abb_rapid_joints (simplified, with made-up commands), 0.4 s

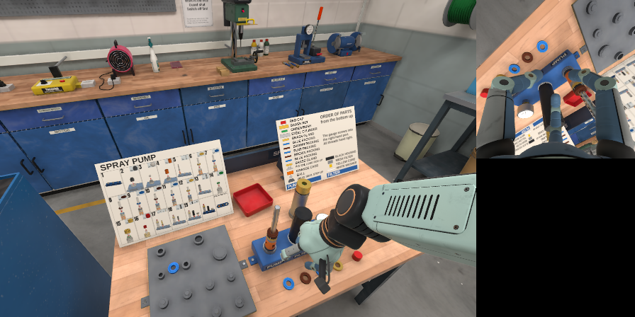R joints -2 -5 135 26 31 -66, 336 66 144, 20 23 -95, 66 69 31, 48, tips 0 -32 146, 27 16 147, -28 16 147. Torso joints 200. Base. Camera 62 212 669, 78 2 -62, 3 -100 0
MoveAbsJ [-1.6,-5.3,134.7,25.9,30.6,-66.4], v10, fine, tool0;
g_MoveTo 47.9;
Set_thumb [0.0,-32.0,146.5];
Set_index [27.5,16.0,146.6];
Set_middle [-27.6,16.2,146.6];
Set_torso [200.0];
Set_base [0.0,0.0,0.0];

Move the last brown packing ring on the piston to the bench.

MoveAbsJ [-3.2,1.7,129.7,44.4,26.9,-86.6], v200, fine, tool0;
Set_thumb [0.0,-32.2,146.5];
Set_index [27.2,16.0,146.6];
Set_middle [-27.7,16.3,146.5];
Set_base [0.0,-0.2,0.0];
